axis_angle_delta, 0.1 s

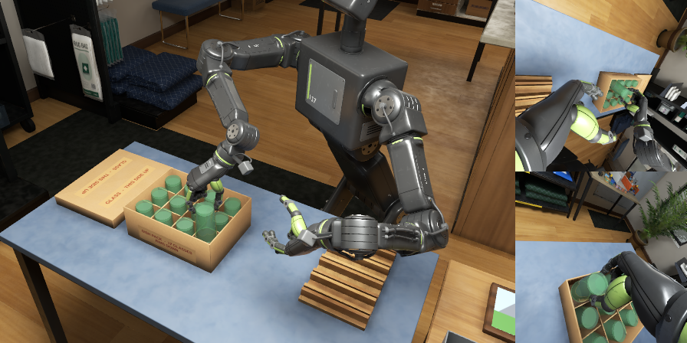R 545 89 191, 1 2 -100, 97 -24 1, 28, tips 16 17 124, 15 75 125, 7 45 63, -10 42 56, -22 42 51. L 469 311 298, -1 -100 -1, -34 0 94, 79, tips 15 0 124, 24 -94 126, 6 -94 125, -10 -41 67, -21 -39 60. Base. Camera 906 922 981, -43 -68 -60, -86 51 3

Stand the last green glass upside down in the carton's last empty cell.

right position: 0.0 -0.2 -3.8; rotation: 0.29 -0.95 -0.07 0.6; gripper: 1.3; thumb: 0.2 2.6 -0.6; index: 0.3 -2.5 -0.7; middle: 0.0 0.0 0.0; ring: 0.0 0.0 0.0; little: 0.0 0.0 0.0
left position: 0.1 -0.1 0.0; rotation: -0.07 -0.41 0.91 0.1; gripper: 8.0; thumb: 0.0 0.1 0.0; index: 0.0 0.0 0.0; middle: 0.0 0.0 0.0; ring: 0.0 0.0 0.0; little: 0.0 0.0 0.0
base: 0.0 0.0 0.0
